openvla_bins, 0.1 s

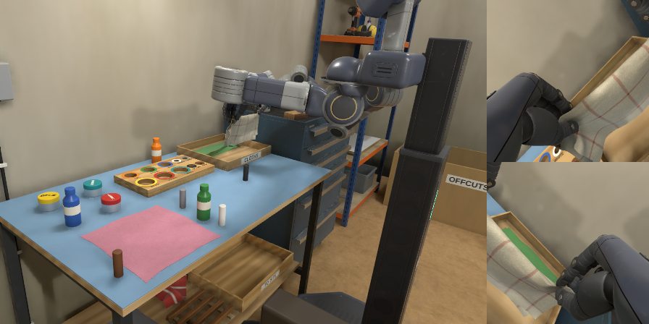R 59 -224 1507, -30 82 48, -87 -44 21, 3, tips 15 34 123, 21 47 124, 4 55 124, -12 47 122, -28 49 109. L -39 -167 1367, -31 82 48, 59 56 -58, 0, tips 15 -43 125, 20 -56 125, 3 -51 126, -12 -47 122, -27 -49 110. Base. Camera 501, 7 -94 -33

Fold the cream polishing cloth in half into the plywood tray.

124 125 136 128 127 129 0 128 128 128 128 128 128 128 128 128 128 128 128 128 128 128 123 126 137 129 128 132 0 128 128 128 128 128 128 128 128 128 128 128 128 128 128 128 128 128 128
